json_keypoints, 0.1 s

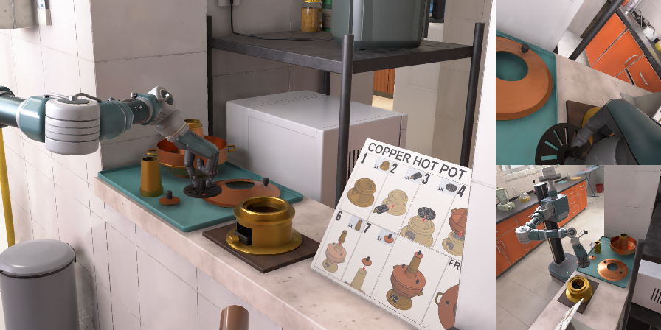R 559 -301 110, 1 -1 -100, 91 -40 1, 3, tips 15 33 124, 16 58 126, 7 44 66, -10 40 58, -21 40 53. Base. Camera -86 -1619 629, 48 82 -31, 86 -50 0
{"arm": {"points": [558.1, -300.3, 230.4, 548.1, -296.2, 110.4, 569.4, -305.6, 110.5], "thumb": [14.7, 32.7, 124.5], "index": [15.7, 57.7, 125.8], "middle": [6.6, 44.1, 66.0], "ring": [-9.9, 39.9, 58.0], "little": [-21.0, 40.1, 52.6]}, "base": [0.0, 0.0, 0.000]}

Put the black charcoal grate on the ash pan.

{"arm": {"points": [576.0, -343.7, 260.6, 567.5, -340.3, 140.5, 585.8, -348.4, 140.6], "thumb": [16.2, 50.7, 118.6], "index": [18.7, 40.2, 119.1], "middle": [6.6, 44.0, 63.9], "ring": [-10.4, 41.1, 56.8], "little": [-20.7, 41.3, 51.2]}}
